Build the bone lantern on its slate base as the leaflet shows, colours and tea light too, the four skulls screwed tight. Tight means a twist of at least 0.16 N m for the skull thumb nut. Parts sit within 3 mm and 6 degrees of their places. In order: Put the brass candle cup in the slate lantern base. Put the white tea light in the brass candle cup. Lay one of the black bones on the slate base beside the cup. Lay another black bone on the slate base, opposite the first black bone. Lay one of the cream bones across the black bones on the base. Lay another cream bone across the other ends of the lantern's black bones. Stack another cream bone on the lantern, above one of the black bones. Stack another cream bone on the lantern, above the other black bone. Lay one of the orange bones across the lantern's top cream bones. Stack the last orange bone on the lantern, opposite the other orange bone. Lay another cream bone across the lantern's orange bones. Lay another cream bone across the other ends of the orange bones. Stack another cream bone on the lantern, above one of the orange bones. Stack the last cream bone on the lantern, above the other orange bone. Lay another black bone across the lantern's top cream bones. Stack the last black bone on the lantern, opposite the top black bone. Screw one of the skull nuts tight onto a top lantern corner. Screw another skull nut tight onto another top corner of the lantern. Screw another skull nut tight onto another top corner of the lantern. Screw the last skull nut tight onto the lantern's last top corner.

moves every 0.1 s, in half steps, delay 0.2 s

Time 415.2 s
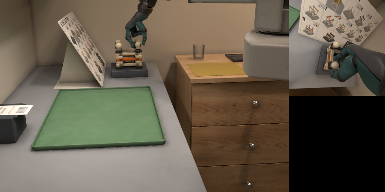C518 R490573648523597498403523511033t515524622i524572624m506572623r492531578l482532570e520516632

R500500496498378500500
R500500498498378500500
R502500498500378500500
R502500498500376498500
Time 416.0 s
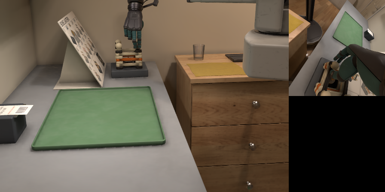C518 R490573648496597523511523403033t515524622i524572624m506572623r492531578l482532570e500516643

R500500500500474498500i500490499m500495500
Rt500505500i500492499m500495500
Rt500500499i500499500m500495500
R498500502m500495500
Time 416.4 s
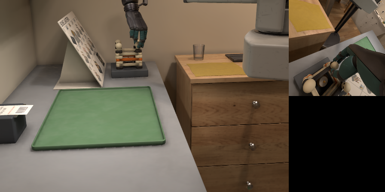C518 R490573648488597519551523417023t515528623i524565623m506567623r492531578l482532570e496516641

Rt500500499m500497500
Rt500508498i499494499m500497498r500500499
R498500502500502500500t501513497i498491498m500494497r500499496l501499497
Rt501517495i498489497m500492496l502499496
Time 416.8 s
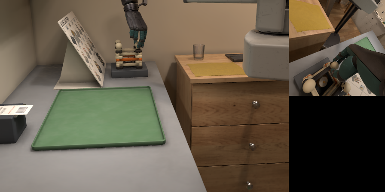C518 R490573648488597519550523417021t515529622i524565623m506565623r492531578l482532570e496516641

R498500500500508500500i498489498r500499496
R496500500500548500500r500499496l502500496
R496500500498592500500t501512496i498491498m500493498r500499496l501499496
R494500502498616500500t502511497m500494498r500499496
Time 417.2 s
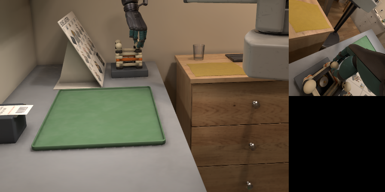C518 R490573648493597522529523407019t515530622i524564623m506565623r492530574l483531565e497516642

R494498502498620500500t503513496r500499496l501499496
R494498504498624500500t503514496i499490498m499492497r500499496l501500496
R494500504500624502500t503515495r500499496
R496500506500624502500i498490498r500499496l500500498
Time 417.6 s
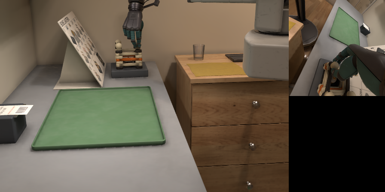C518 R490573648513597518447523418019t515530622i525564623m506565623r492529569l484530560e508516644

R498498506500622502500r500499496l500500498
R498500506500622502500r500500496
R500500506500624502500
R500500506500624500500
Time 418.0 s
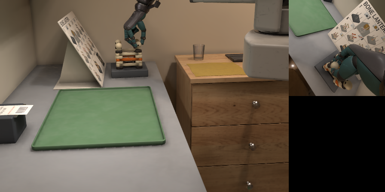C518 R489573648523597501403523491019t515530622i524564623m506564623r492528566l483530557e519516636

R502500506500622500500
R504500504502622500500
R504500504502622500500
R504500502500622498500
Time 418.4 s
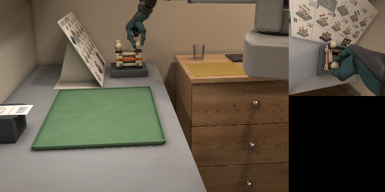C518 R490573649515597482433523570019t515530622i524564623m505564623r492528565l483530557e520516623

R504500502500622498500
R504500500500622498500
R504500498500620498500t503516495m500494498r499501498l500501500
R504500498500622496500
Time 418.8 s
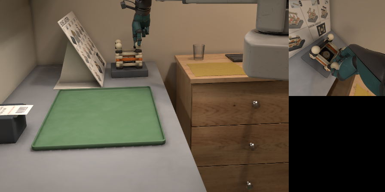C518 R490573649496597477512524596019t514530622i524564623m505564623r492528565l483530557e512516616

R504500496500624496500
R502500496498624498500
R502500496498622498500
R500500494496622498500
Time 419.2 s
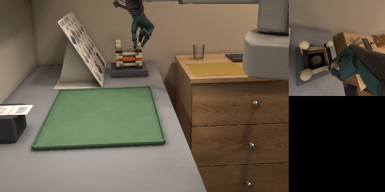C518 R490573649479597489583524550019t514530622i524564623m505564623r492529564l483531556e499516619

R498500494496620498500
R498500496496622498500
R496500496496614498500
R496500498496570498500
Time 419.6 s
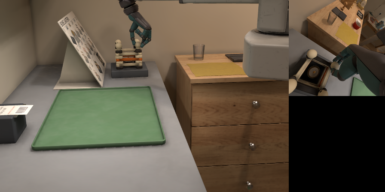C518 R490573648478597509591523466019t514530622i524564623m505564623r492529564l483531556e492516631

R498500500498526500500
R498500500
R498500500498500500500
Rt503511496i499492498m501497499r500500498
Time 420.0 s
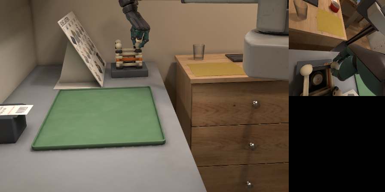C518 R490573648481597513582523448019t514530622i524564623m505564623r492529564l483531556e493516635

Rt504513496m501496499
Rt503510497i499493499m500497499r500500499
Rt501504499i499498499m499499499
R498500500500498500500t499500500i499500500m499500500r500500501
Rt499499500i499501500
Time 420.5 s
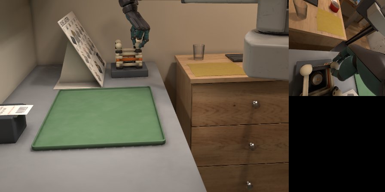C518 R490573648481597512582523448020t515529622i525564623m506565623r492529564l483531556e492516636

R498500500500490500500t500499500m500501500
R500500502502452500500t500499500i500501500m500501500r500500499
R500500504502408500500t500497500i500504500m500503500
R500500504502384500500t500494500i500507500m500506500r500500503l500499504
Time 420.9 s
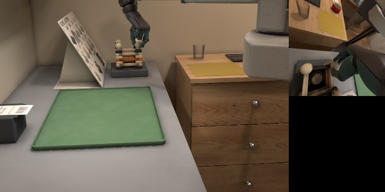C518 R490573648478597507592523469024t514528622i524567623m505567623r492529565l483531557e492516633

R500500506502378500500t500496500i499507499m501505500r499501505l500500504
R500500506502376500500i500503500r500501505l499500507
R498500504504378500500l500500507
R496500504504380500500t501500500r500501503l500501508
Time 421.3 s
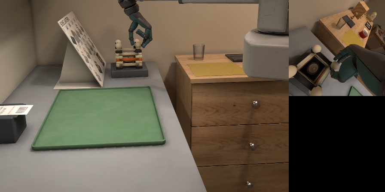C518 R490573648479597489587524543034t514523622i524573623m506572623r492529570l482531561e496516622

R496500504504378500500i500499500r500501503
R496500504502378502500r499501503l500502505
R498500502502376502500r499501503l500501502
R496498500502376502500r499501503l500501502
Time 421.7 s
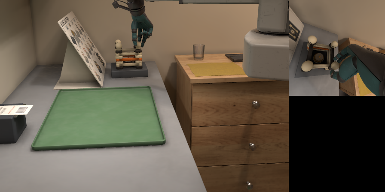C518 R490573649498597476510524597033t515523622i524572623m506572623r492531575l482532568e508516616

R496498500502380502500
R496498500502378502500r500500502l501500502
R496500500502376504500
R496500500502376504500l501500501
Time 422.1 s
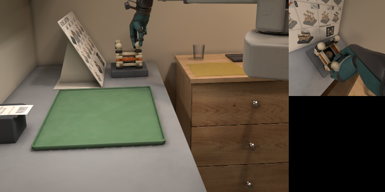C518 R490573648517597484431524569033t515523622i524572623m506572623r491532578l481532570e518516620

R498498498500378502500
R498498498500378500500
R500500498500378502500
R500500498500378502500
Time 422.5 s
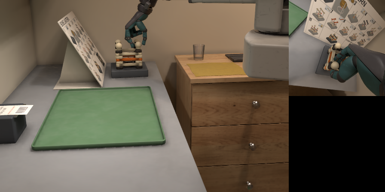C518 R490573648523597503403523489033t515523622i524572623m506572623r491532578l482532570e520516632

R500500498498378500500
R502500498498376498500
R502500498500376498500
R502500498500378500500
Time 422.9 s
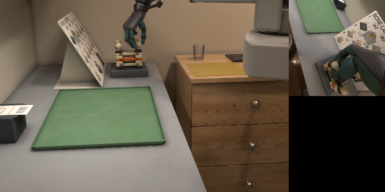C518 R490573648514597518439523424033t515523622i524572623m506572623r491532578l482532570e512516643

R504500500500378498500
R504500500500376498500
R502500500500386498500t500502500i500495500m500498500
R500500500500428498500t500505500i500492500m500494500
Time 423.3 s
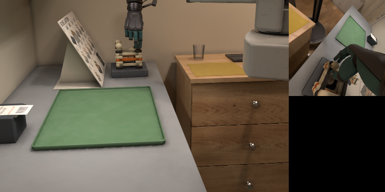C518 R490573648494597522522523405033t515523622i524572623m506572623r491532578l482532570e500516643

R500500500500474498500i500492500
Rt500504500i500492499m500494500
Rt500504500i499498500m500494500
Rt500499500m500494500
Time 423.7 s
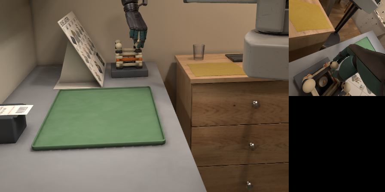C518 R490573648488597519551523417022t515527622i525565623m506565623r491532578l482532570e496516641

R498500502t500502499i499496499m500498499
Rt500508498i499492499m500497498r500499497l501500498
R498500502500502500500t501514496i499490498m500494497r500499496l502499496
Rt501515496i498489498m500492497r500499496
R498500502500510500500r500499496l502500496
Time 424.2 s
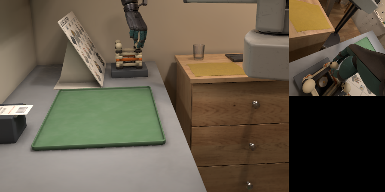C518 R490573648488597519550523416020t515529622i524565623m506564623r491531576l482531568e496516641

R496500500500548500500r500499496l502499496
R494500500500592500500m499492497r500499496l501499496
R494500502498616500500r500499496l501499496
R494500504498622500500r500499496l501500496
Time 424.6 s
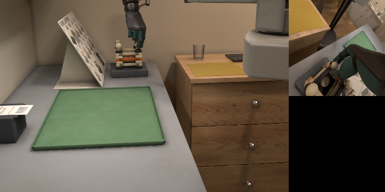C518 R490573648495597523520523405020t514529622i524564623m507564623r492530573l484530563e499516643

R494500504498624500500t503514495r500499496
R494500506500622502500r500499496l500500498
R496500506500622502500r500499496l500500498
R498500506500622502500
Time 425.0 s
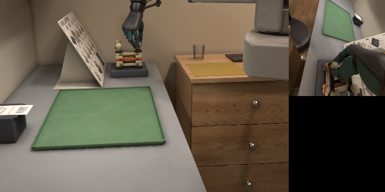C518 R489573648515597517438523425019t515529622i524564623m506564623r492529569l484530559e511516643

R500500506500624502500m500493497r500500496l500501499
R500500506500624502500
R502500506500624502500
R502500506500624500500
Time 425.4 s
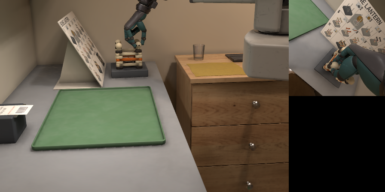C518 R489574648523597499403523501019t515529622i524564623m506564623r492528565l483531557e520516632

R504500504500624500500
R504500504502624500500
R504500502502622500500
R506500500500622498500
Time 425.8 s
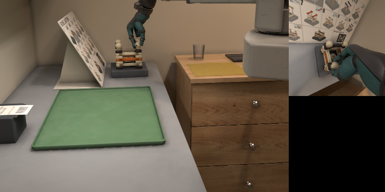C518 R490574649513597481441523577019t515529621i524564623m506564623r492528565l483531557e519516620

R506500500500622498500
R504500498500622498500
R504500496500622498500
R504500496498624498500
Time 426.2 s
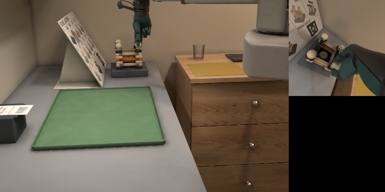C518 R490573649493597478523523595019t515529621i524564623m506564623r492528565l483531557e509516615

R502500496498624498500
R500500496498622498500
R500500494498622498500
R498500494496624498500
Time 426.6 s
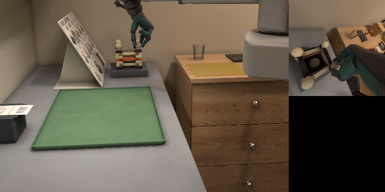C518 R490573649478597491588524541019t514529621i524564623m506564623r492528565l483531557e497516621

R496500496496624498500
R496500496496614498500
R496500498496572498500
R498500500498528500500
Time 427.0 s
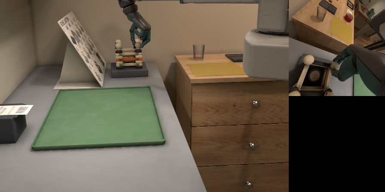C518 R490574648480597511588523458019t514529621i524564623m506564623r492528565l483531557e492516633

hold
hold
R498500500498498500500t502509498i499494499m500496499
Rt501503500i500498500m500499500r500500499
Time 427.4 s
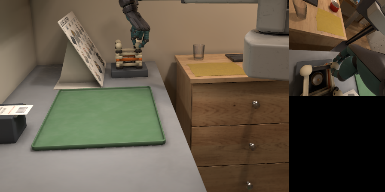C518 R490574648481597513582523447019t514529621i524564623m506564623r492528565l483531557e492516635

R498500500500498500500t500499500i500501500m500501500r500501500
R498500502500490500500r499500500
R498500504500450500500t500499499i500501500r500500499
R500500504502408500500m500501500r500500499
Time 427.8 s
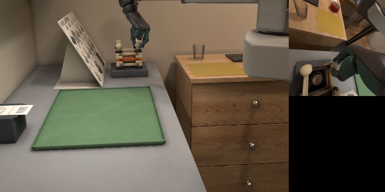C518 R490573648481597511584523450023t515527622i524566623m506565623r492529566l483531557e492516635

R500500504502384500500t500497500i500503500m500503500
R500500506502378500500t500495500i499507499m500506499r500500503l500500504
R498500506502376500500t500496501i499508499m500505500r500500505
R498500504504378500500t500498500i500504499r499502509l500500509
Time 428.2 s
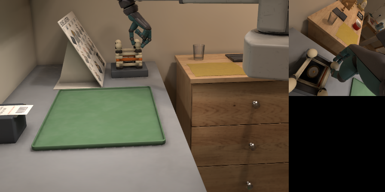C518 R490573648478597494595523522028t514525621i524569624m506569623r492529566l483531557e494516625

R496500504504378502500i501500500l500500505
R496500504502378502500i500498500r500502506l500500506
R496500502502378502500t501500500r500501503l500500504
R496500502504378502500r500501503l500502506
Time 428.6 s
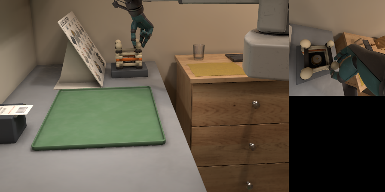C518 R490574649490597478542524588033t514523621i524572623m506572623r491530575l483531565e505516616

R496498500504380502500
R496498500502380502500l500501502
R496498500502378502500l500500501
R496500500502378502500l500500501
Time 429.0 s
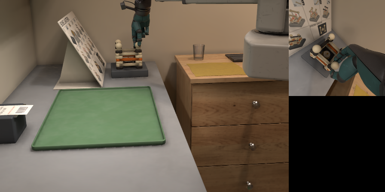C518 R490574648513597480448523582033t515523622i523571623m506572623r491532578l482532570e516516618

R496500498500378502500
R496498498500378502500
R498498498500378502500
R500500498498376502500
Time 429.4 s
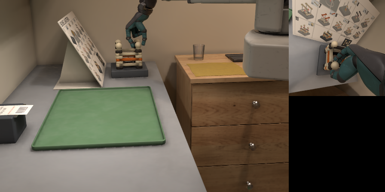C518 R490574648523597495405523522033t515523622i523571623m506572623r491532579l482532570e521516628

R500500496498378500500
R500500496498378500500
R500500496498378500500
R502500498500376500500
